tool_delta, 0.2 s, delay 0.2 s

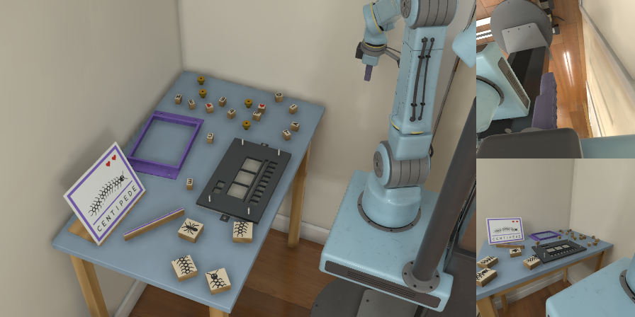R 369 1057 1355, 0 100 0, 39 0 92, 72. Base. Camera 1331, 0 72 70, 100 0 0

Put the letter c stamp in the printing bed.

R513492500500500495500
